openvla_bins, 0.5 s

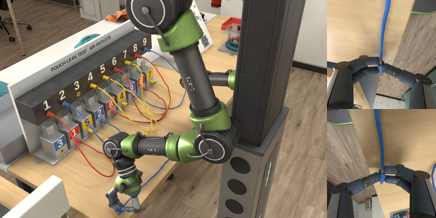R 189 34 1580, 8 58 81, -84 -40 36, 5, tips 0 -10 125, 12 12 130, -12 12 131. L -142 341 1164, -26 88 40, 83 41 -37, 5, tips 0 10 125, 12 -11 130, -12 -12 131. Base. Camera 971, -2 -81 -58

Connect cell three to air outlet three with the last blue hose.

114 75 73 133 74 111 0 128 129 128 128 128 128 128 128 129 125 64 86 136 164 158 0 128 128 128 128 128 128 128 128 128 128 128 128
